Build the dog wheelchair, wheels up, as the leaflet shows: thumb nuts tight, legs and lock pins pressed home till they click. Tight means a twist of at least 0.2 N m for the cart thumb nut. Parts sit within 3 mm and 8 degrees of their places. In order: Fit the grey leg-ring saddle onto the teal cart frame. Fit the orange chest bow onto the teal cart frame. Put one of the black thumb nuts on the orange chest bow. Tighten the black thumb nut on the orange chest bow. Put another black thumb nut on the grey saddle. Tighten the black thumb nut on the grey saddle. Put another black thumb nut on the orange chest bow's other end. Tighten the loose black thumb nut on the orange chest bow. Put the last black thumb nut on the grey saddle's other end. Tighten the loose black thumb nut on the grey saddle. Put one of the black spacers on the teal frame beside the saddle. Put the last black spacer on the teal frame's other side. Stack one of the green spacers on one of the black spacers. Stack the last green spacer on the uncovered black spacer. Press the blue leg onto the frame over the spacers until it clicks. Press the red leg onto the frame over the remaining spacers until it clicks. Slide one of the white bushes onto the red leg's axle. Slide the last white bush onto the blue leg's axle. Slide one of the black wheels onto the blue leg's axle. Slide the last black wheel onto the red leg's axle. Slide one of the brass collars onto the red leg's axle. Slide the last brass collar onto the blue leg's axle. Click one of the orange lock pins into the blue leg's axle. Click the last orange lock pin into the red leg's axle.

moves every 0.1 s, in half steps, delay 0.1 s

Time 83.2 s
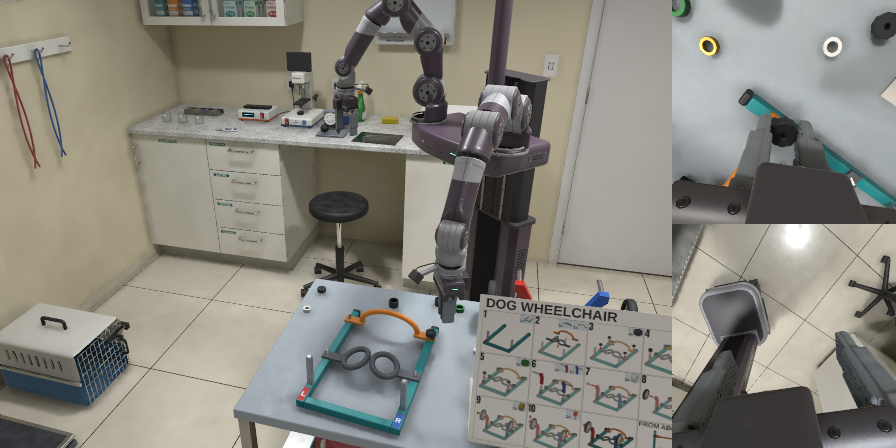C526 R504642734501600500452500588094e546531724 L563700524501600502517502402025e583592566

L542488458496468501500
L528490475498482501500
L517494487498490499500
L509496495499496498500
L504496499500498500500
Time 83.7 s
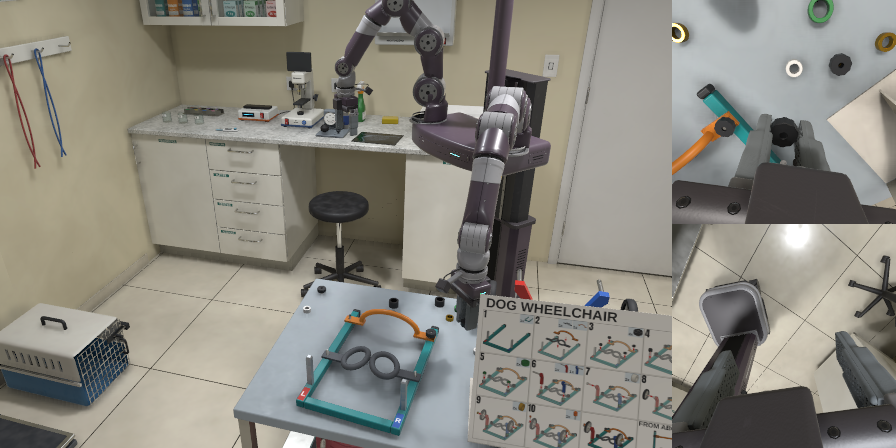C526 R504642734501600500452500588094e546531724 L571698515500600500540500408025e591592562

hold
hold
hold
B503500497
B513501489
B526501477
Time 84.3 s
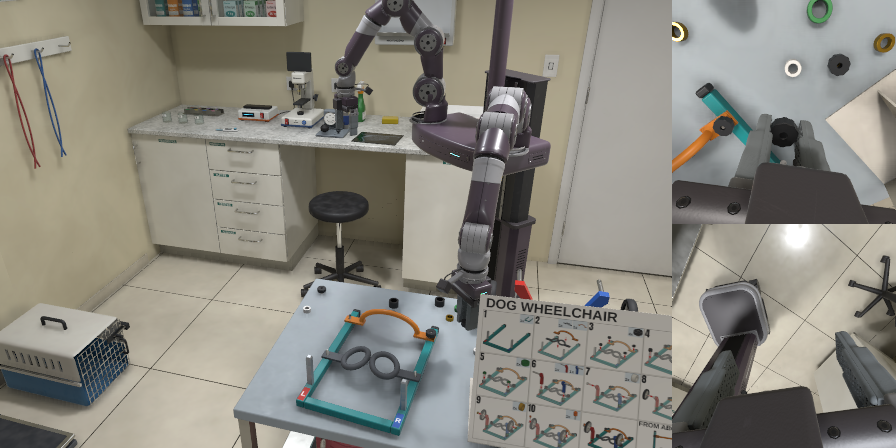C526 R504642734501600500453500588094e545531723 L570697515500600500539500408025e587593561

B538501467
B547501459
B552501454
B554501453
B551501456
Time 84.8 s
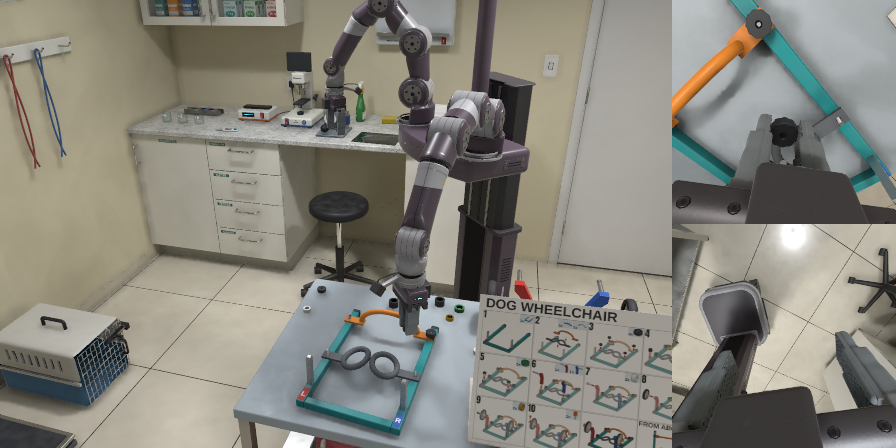C526 R492642737501600500464500593094e533531722 L530698511500600500527500404025e555593556

B544501461
B534501469
B522501480
B510500491
hold
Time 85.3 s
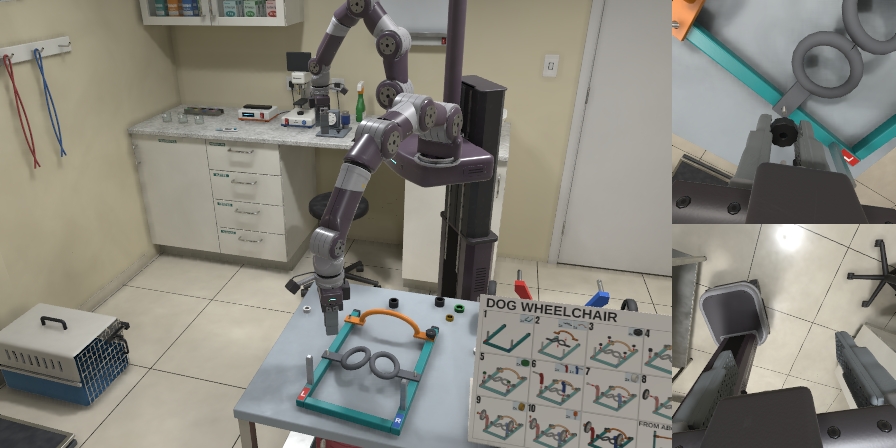C526 R480642742501600500477500597094e520530721 L488698513500600500514500401025e520592554

hold
hold
hold
hold
hold
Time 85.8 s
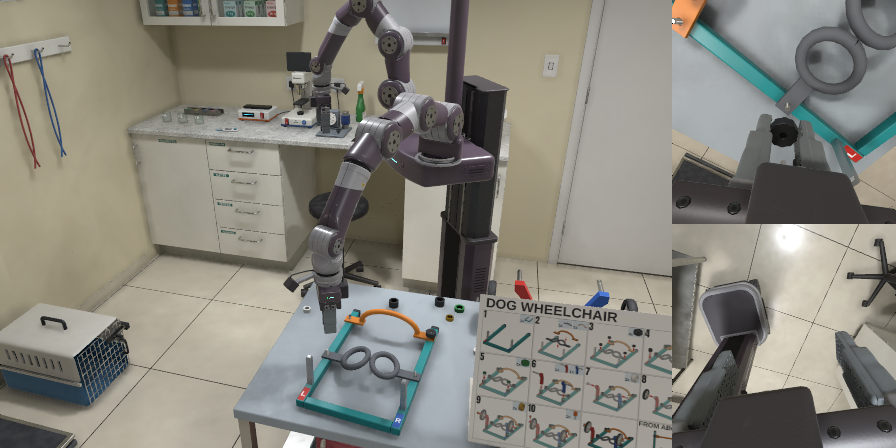C526 R481642743501600500477500597094e519531722 L488697513500600500514500401025e519593554

hold
hold
hold
L504514499
L503530497
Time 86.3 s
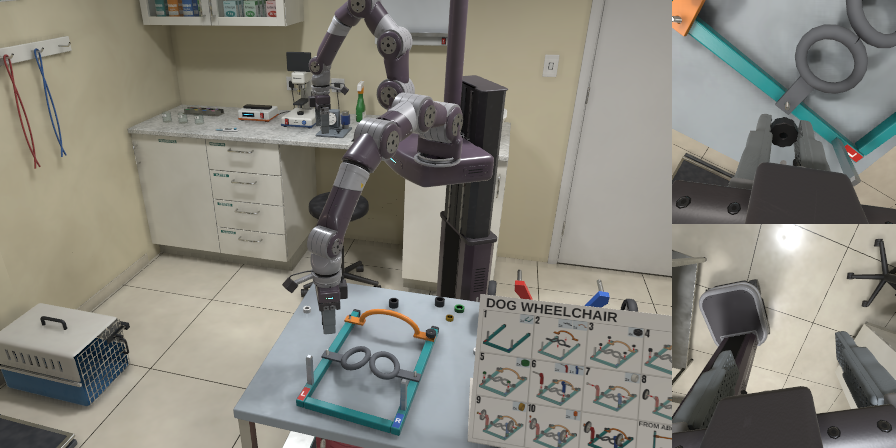C526 R481642743501600500477500597094e519531722 L488698513500600500514500401025e519594554

L505530494
L505520496
L504514499
L502506499
L502502501
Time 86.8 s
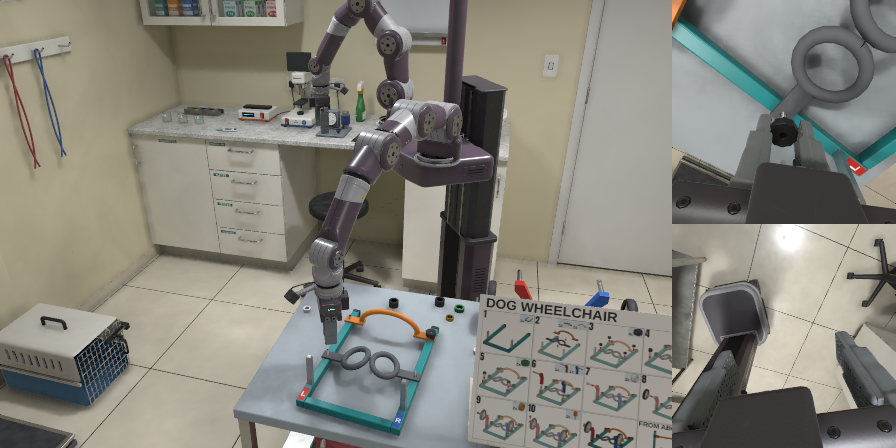C526 R481642743501600500477500597094e519531722 L489704512500600500514500401025e520599553

hold
hold
hold
L496508501
L492520500501500502500
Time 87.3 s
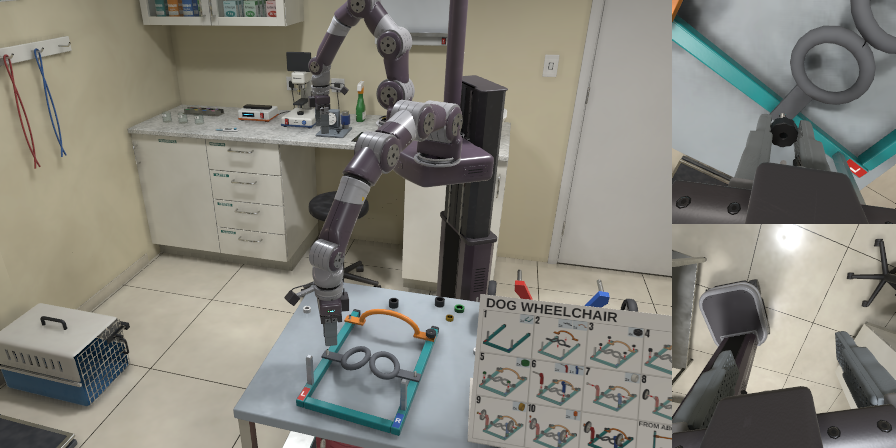C526 R481642743501600500477500597094e519531722 L489705512500600500514500401025e520600553

L492518500
L494510500
L498508501
L502508501498498501500
L502508501
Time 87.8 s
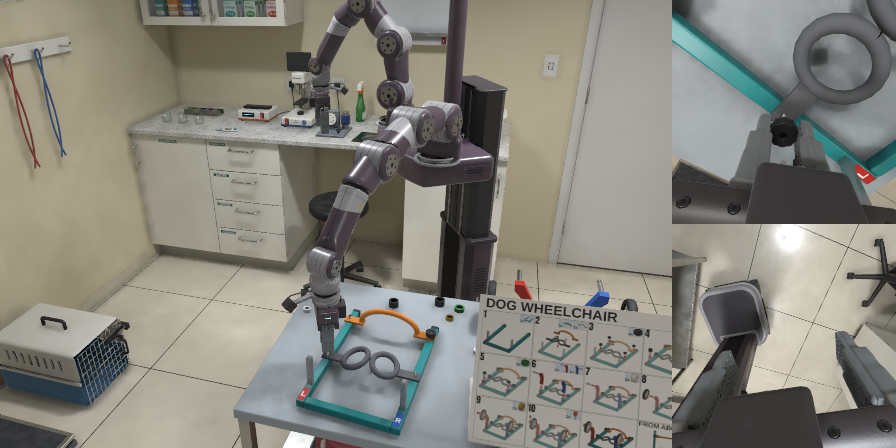C526 R481642743501600500477500597094e519531722 L487710512499600500515500401025e519606553

L501508502
L501510502
L502512501
L502506501
hold
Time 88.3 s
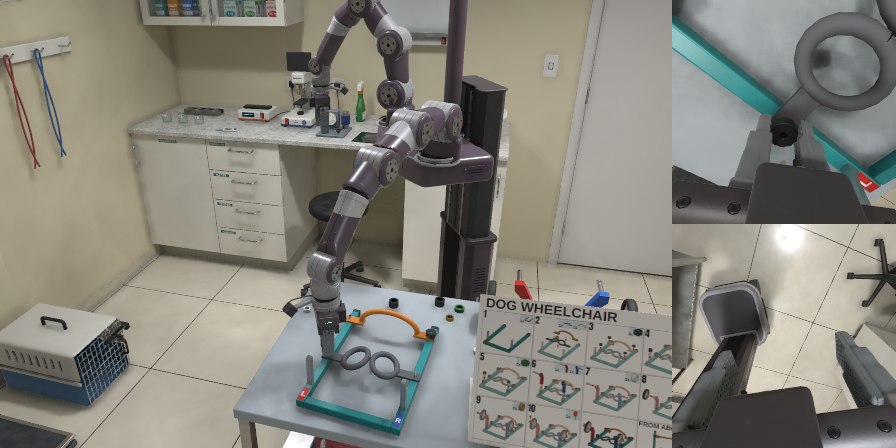C526 R481642743501600500477500597094e519531722 L487713512499600499515500401025e519609553

hold
L502500501500550500500
L502500501498598501500
L501500502498614501500
L501500502500614500500
L501500502500612500500
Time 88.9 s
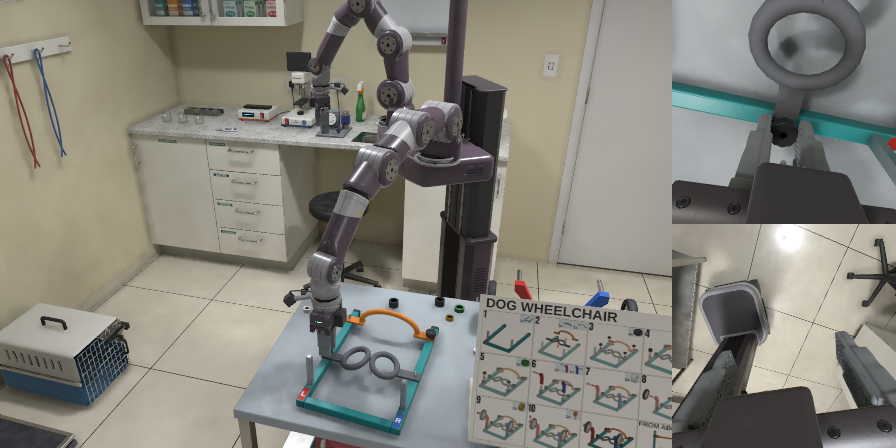C526 R481642743501600500477500597094e519531722 L487713512499600499448499415024e519609553

L501500502500614500500
L501500502500614500500
L501500502498614501500
L501500502498614501500
L501500502500614500500
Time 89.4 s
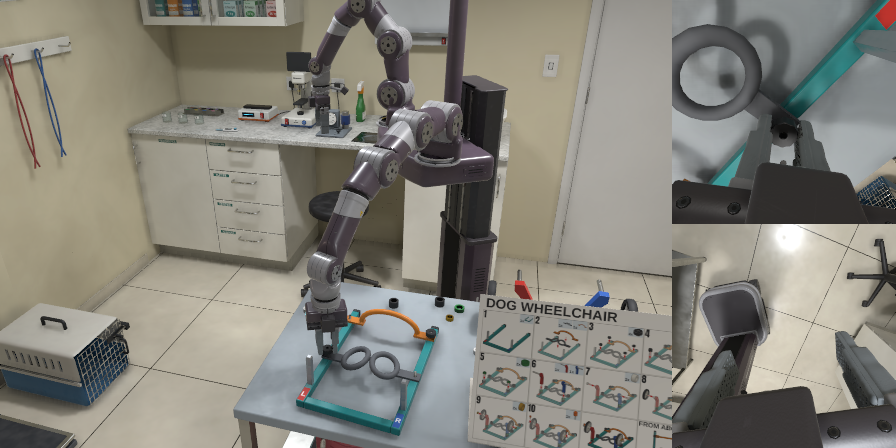C526 R481642743501600500477500597094e519531722 L487713512499600499400499508024e519609553

L501500502500612500500
L501500502500614500500
L501500502500614500500
L501500502498612501500
L501500502498614501500
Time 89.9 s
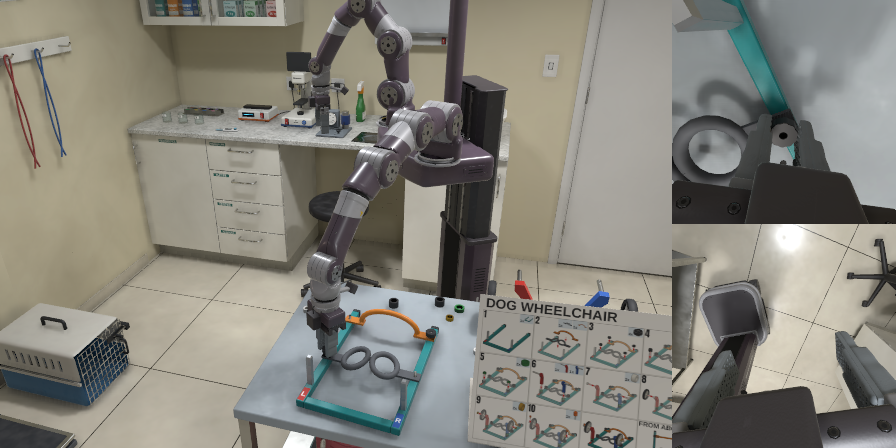C526 R481642743501600500477500597094e519531722 L487713512499600500451500587024e519610553

L503500503498614501500
L503500503498614501500
L502500501498614501500
L502500501498614501500
L502500501498614501500
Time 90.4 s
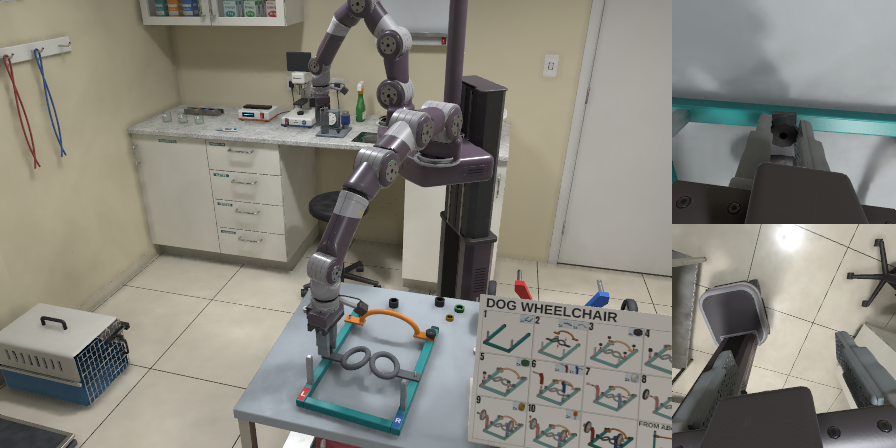C526 R481642743501600500477500597094e519531722 L487713512499600500556501583024e519609553

L502500501499614502500
L502500501499614502500
L502500501499612502500
L502500501499606502510
L502500501500566500507
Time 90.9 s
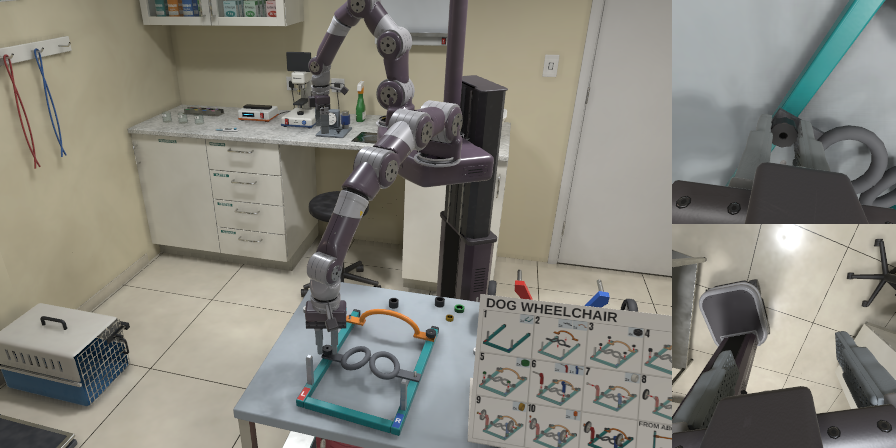C526 R481642743501600500477500597094e519531722 L487713512499600500599501489024e519610553

hold
L500498500499502502500
L500496500499492502500
L501496502500450500500
L501498502502406499500
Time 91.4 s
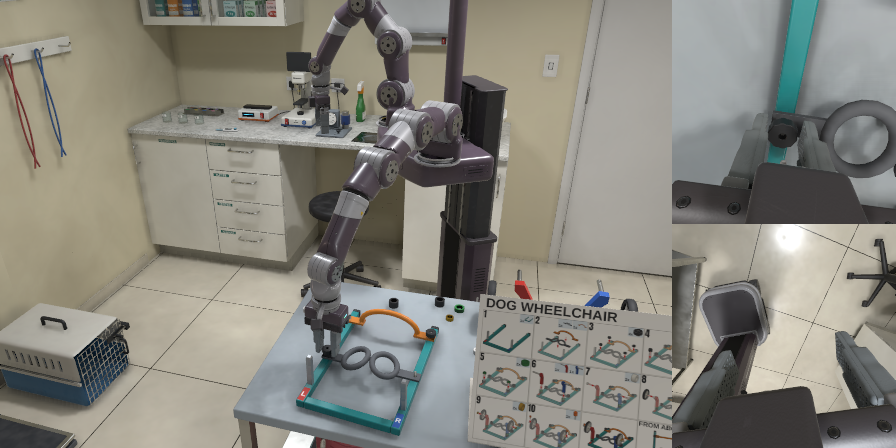C526 R481642743501600500477500597094e519531722 L487714512499600499593501462031e519610553

L501498502500388500500
L501498502500384500500
L501498502500384500500
L502498501502384499500
L501498502502384499500
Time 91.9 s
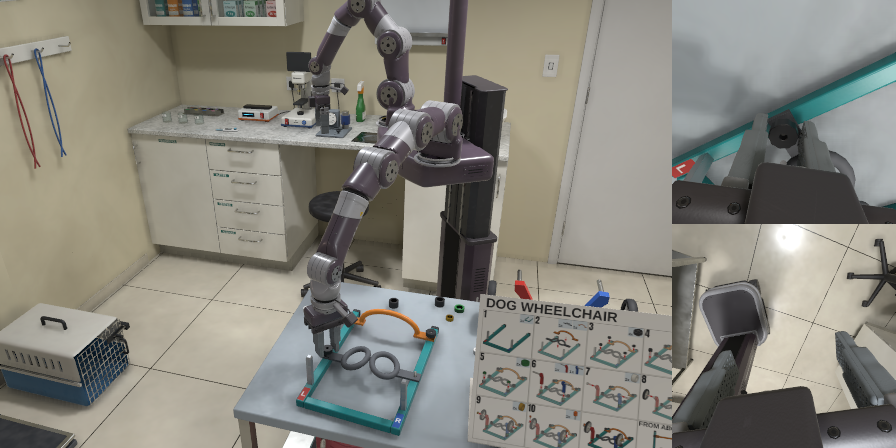C526 R481642743501600500477500597094e519531722 L487714512499600499581501559031e519610554

L501498502500384500500
L501498502500384500500
L502496501500384500500
L502498501502386499500
L502498501502386499500
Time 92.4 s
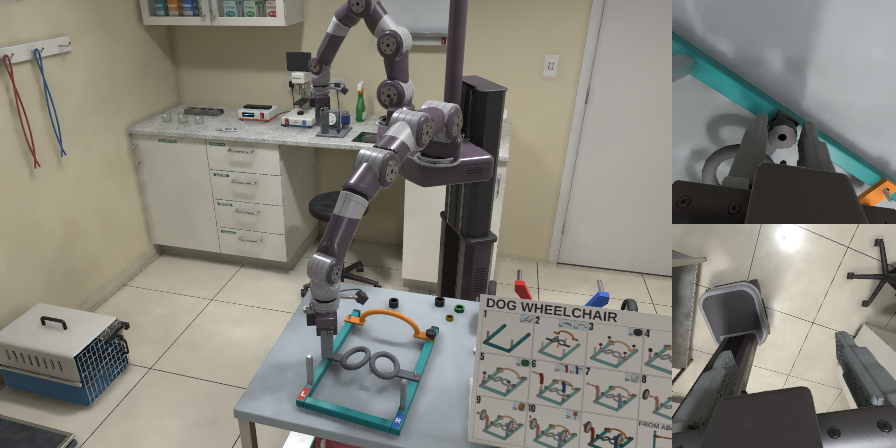C526 R481642743501600500477500597094e519531722 L487713512499600499471500596031e519610553

L502498501500384500500
L500496500500384500500
L501498502500386500500
L502498501500384500500
L502498501501384502500
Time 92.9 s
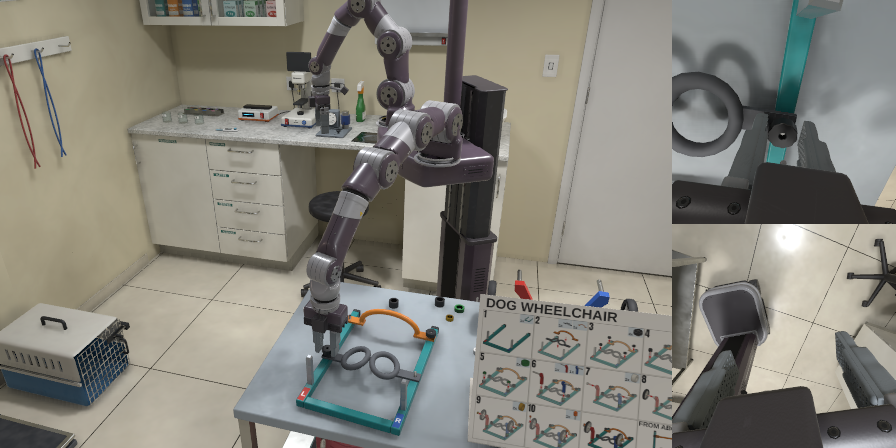C526 R481642743501600500477500597094e519531722 L487714512499600499401500517031e519610554

L502498501501384502500
L502498501502384499500
L501498502502384499500
L501498502500386500500
L500496500500384500500
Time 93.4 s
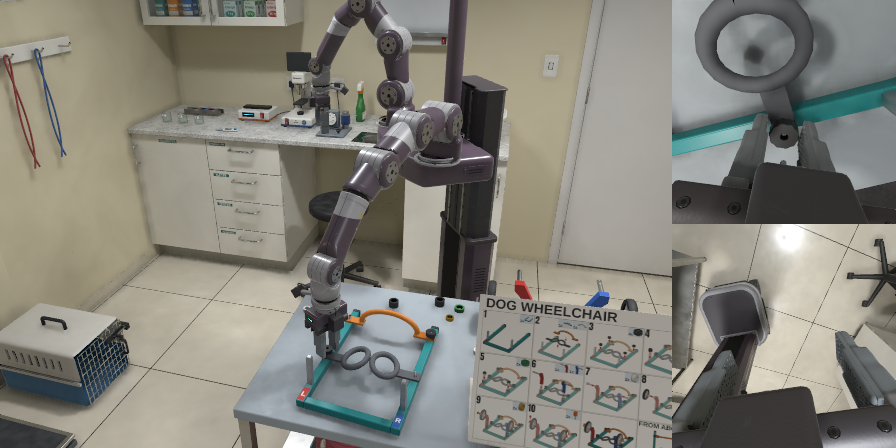C526 R481642743501600500477500597094e519531722 L487714512499600500442500419031e519610553

L502496501500384500500
L502498501500384500500
L502498501500386500500
L502498501500394500500
L501498502500432500500
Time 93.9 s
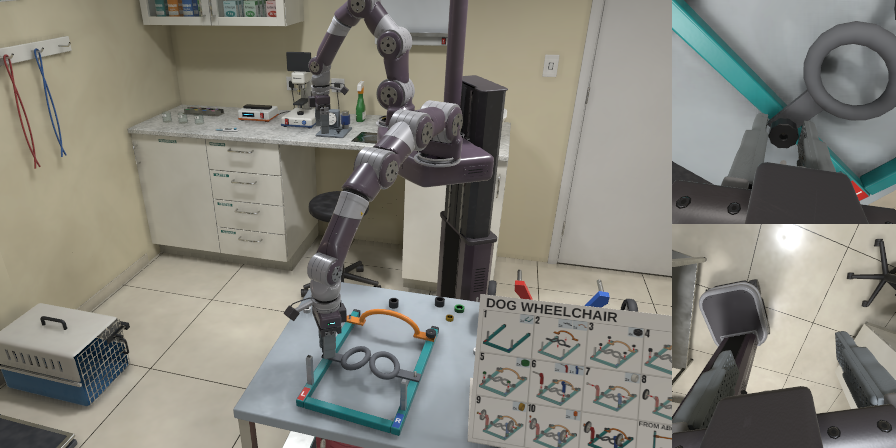C526 R481642743501600500477500597094e519531722 L487714512499600500537500407031e519610553

hold
hold
hold
L501496502
L501496502500500500469
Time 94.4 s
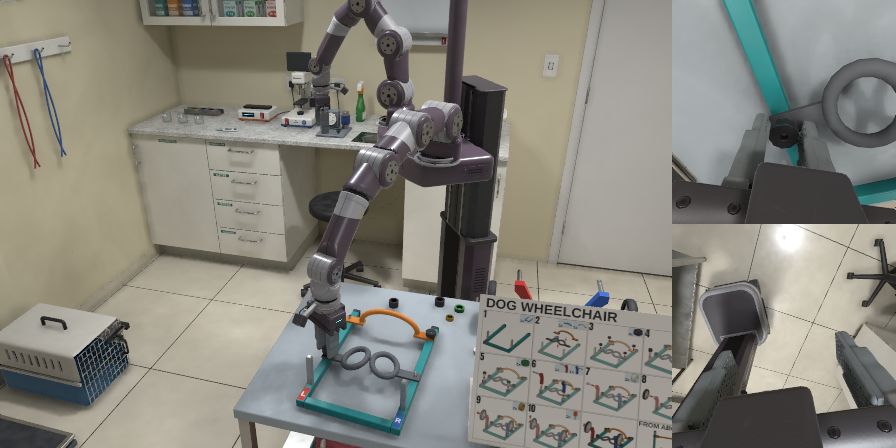C526 R481642743501600500477500597094e519531722 L487714512499600500563500422031e519610553

hold
hold
hold
L501498502500508500500
L501498502500550500500
L501498502498594501500
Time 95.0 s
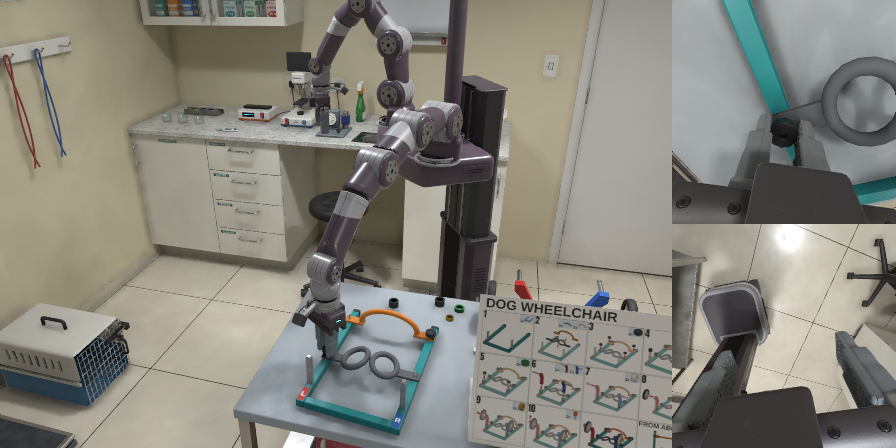C526 R481642743501600500477500597094e519531722 L487713512499600500561500421025e519610553

L501498502498612501500
L501498502500616500500
L501498502500614500500
L501498502498614501500
L501498502498616501500
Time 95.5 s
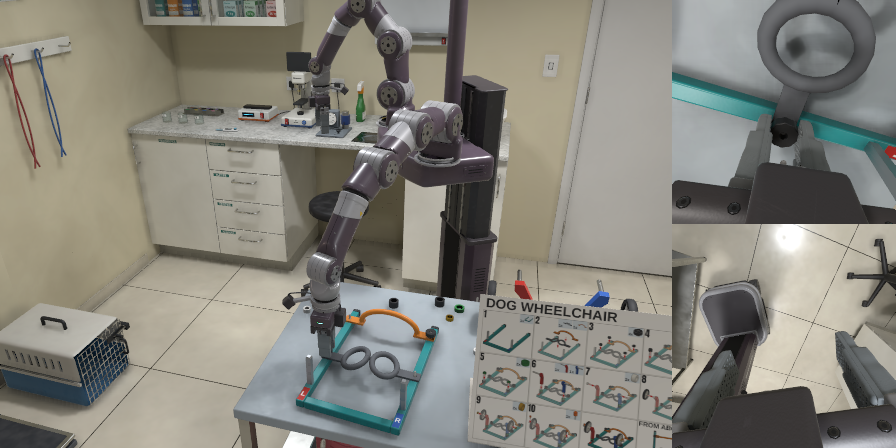C526 R481642743501600500477500597094e519531722 L487714512499600500465499406025e519610554

L501498502500616500500
L502498501500614500500
L502498501501616502500
L502498499500616500500
L500498500498616501500
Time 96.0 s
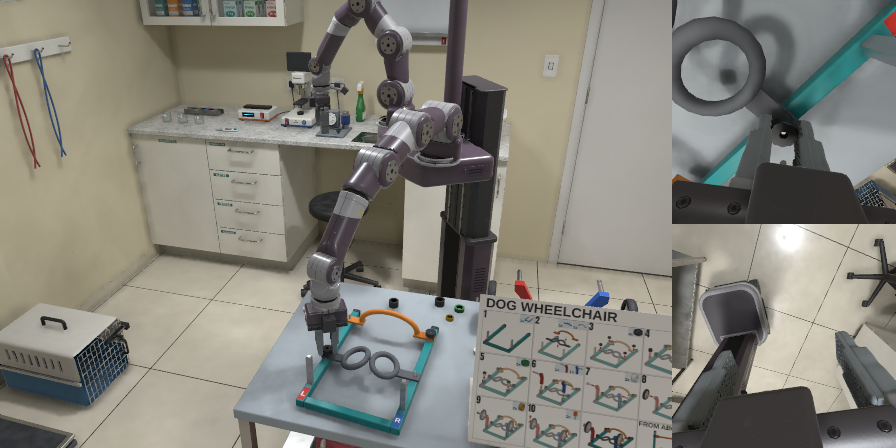C526 R481642743501600500477500597094e519531722 L487714512499600500400499501024e519610554

L500498500499616502500
L500498500498616501500
L500498500499616502500
L500498500499616502500
L500498500499614502500
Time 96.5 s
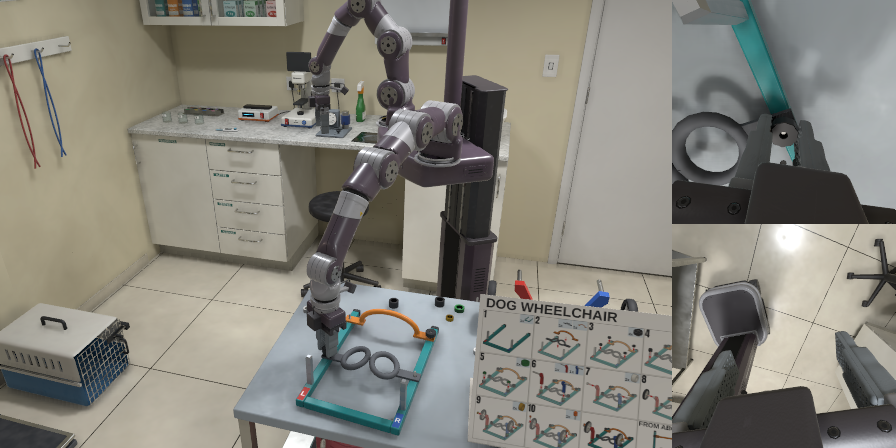C526 R481642743501600500477500597094e519531722 L487714512500600500448500585024e519610554

L499498502499616502500
L499498502499616502500
L501498502499616502500
L501498502498614501500
L501498502498614501500
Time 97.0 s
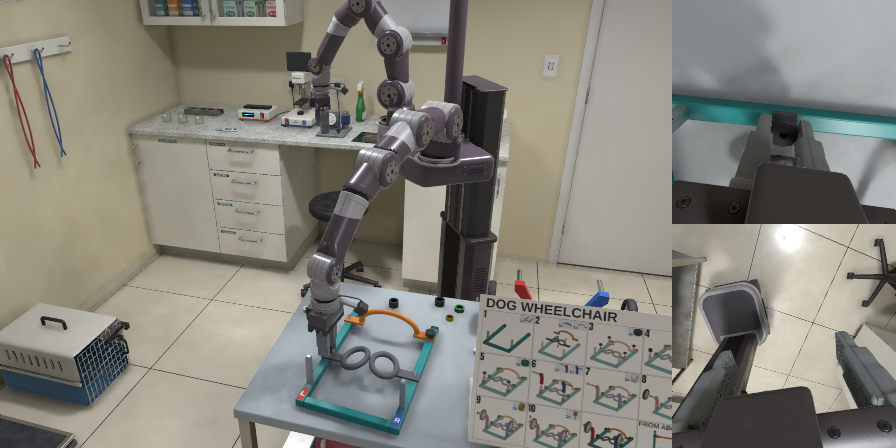C526 R481642743501600500477500597094e519531722 L487714512499600500563501578024e519610554

L501498502499616502500
L501498502499616502500
L501498502498616501500
L502498501499606502510
L502498501499566502507
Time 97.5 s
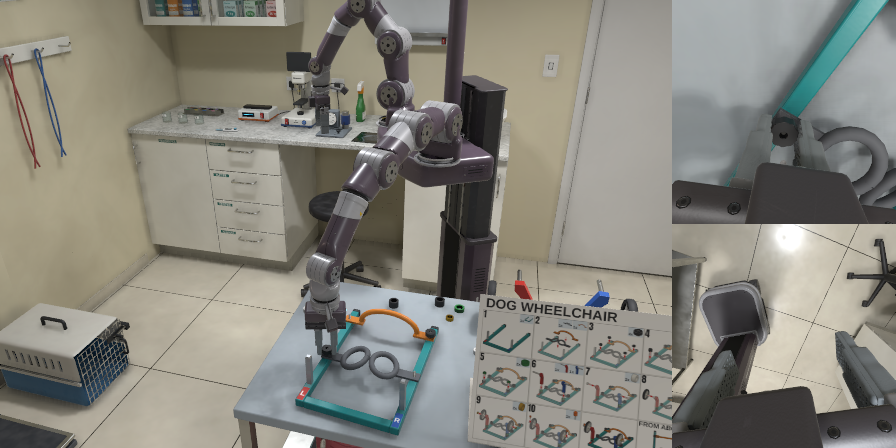C526 R481642743501600500477500597094e519531722 L487714512500600500599500489024e519610554

L501498502498516501500
L501498502500454500500
L502498501500406500500
L502498501500386500500
L501498502502384499500
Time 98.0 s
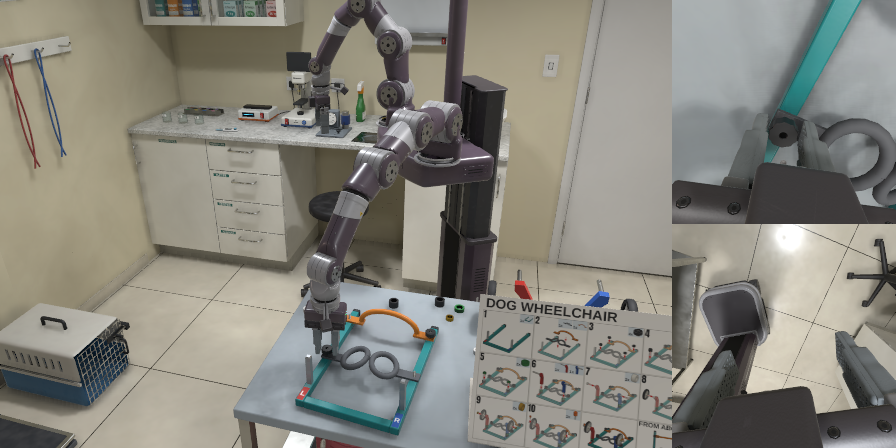C526 R481642743501600500477500597094e519531722 L487714512499600499600501508031e519610554

L501498502502384499500
L502498501500386500500
L502498501500386500500
L502498501500384500500
L502498501500384500500
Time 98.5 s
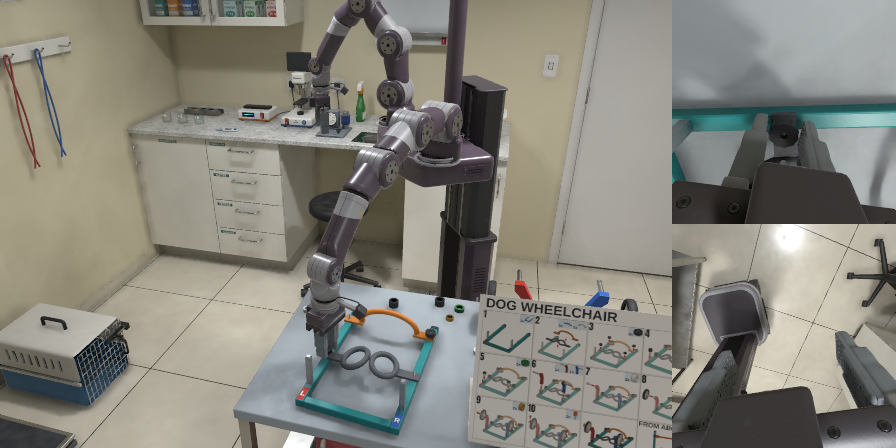C526 R481642743501600500477500597094e519531722 L487714512499600499537501593031e519610554

L501496502502386499500
L501496502502384499500
L502498501500384500500
L502498501500384500500
L501498502502384499500
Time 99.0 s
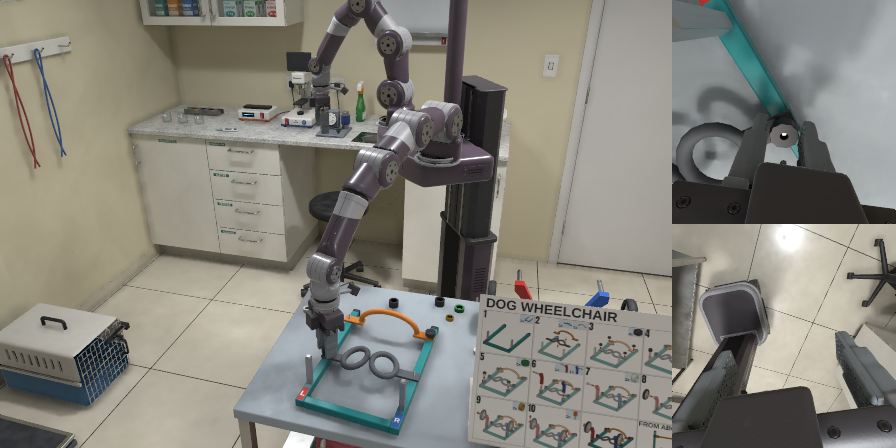C526 R481642743501600500477500597094e519531722 L487714512499600499433500574031e519610554

L501498502501384502500
L502498501500384500500
L502496501502384499500
L501498502500384500500
L500498500500386500500
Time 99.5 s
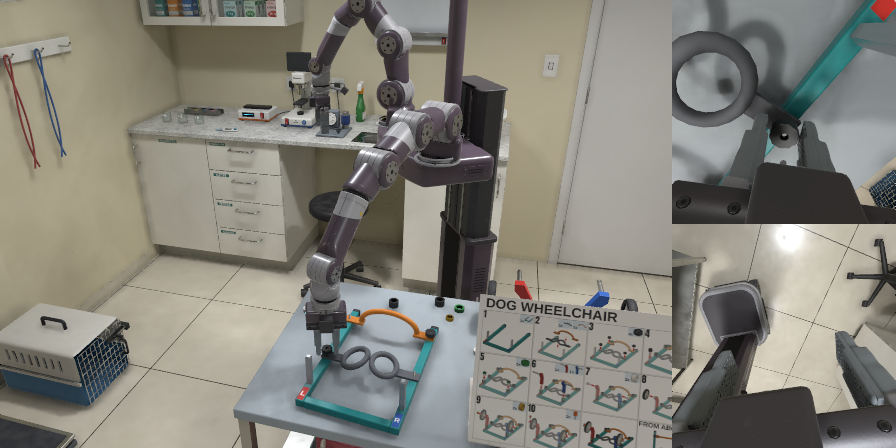C526 R481642743501600500477500597094e519531722 L487714512499600500402499482031e519610554

L502498501500386500500
L502498501500384500500
L501496502500384500500
L501496502500384500500
L501498502500384500500
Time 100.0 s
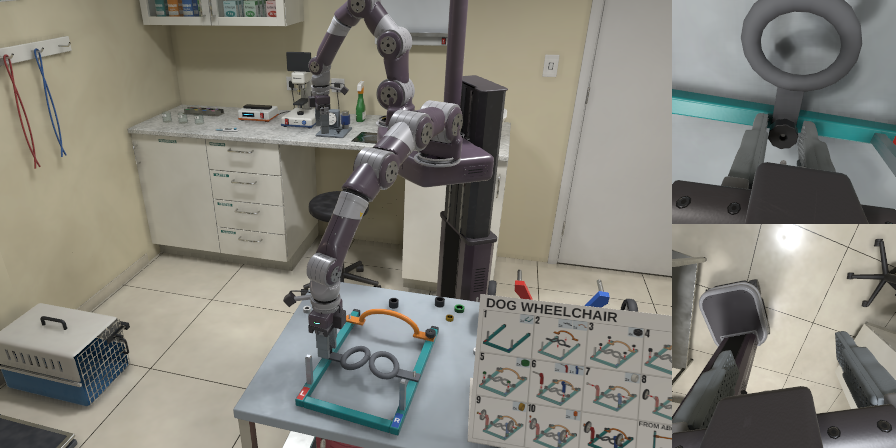C526 R481642743501600500477500597094e519531722 L487714512499600500472500404031e519610554

L502498501500386500500
L502498501500394500500
L502498501500434500500
L502498501500478500500
hold
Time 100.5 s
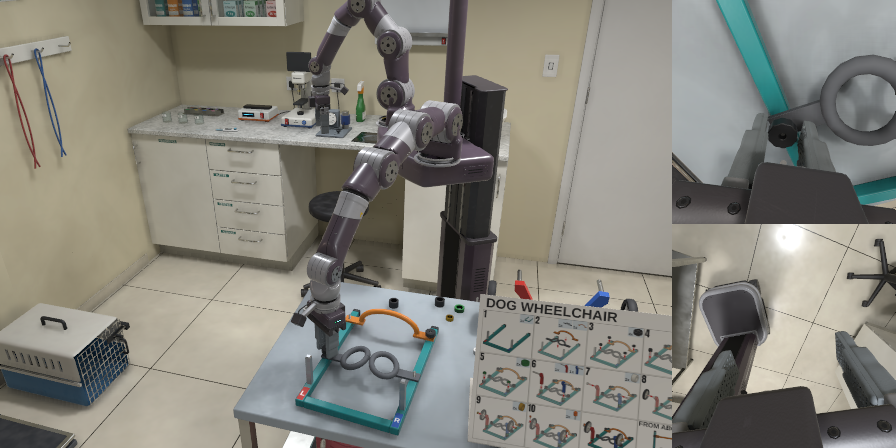C526 R481642743501600500477500597094e519531722 L487714512499600500562501422031e519610554

hold
L499498502
L499498504500500500469
hold
hold
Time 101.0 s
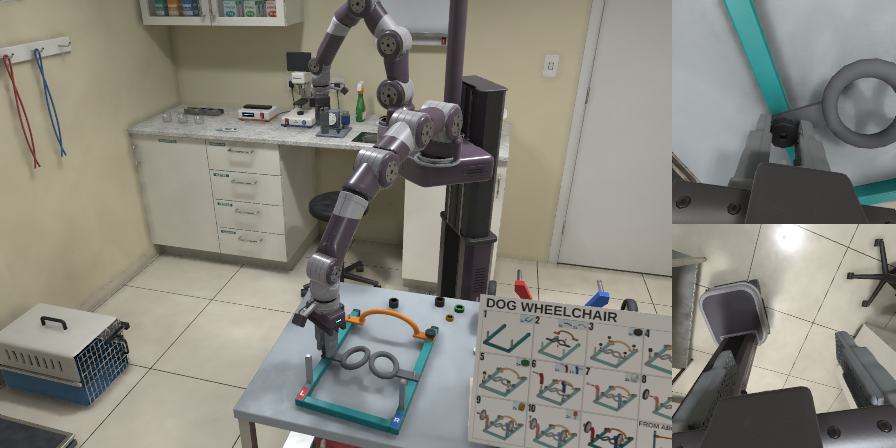C526 R481642743501600500477500597094e519531722 L487714512499600500563501422025e519610554

L501496502
L501496502500508500500
L501496502498550501500
L501496502498594501500
L501496502500612500500
L501496502500614500500
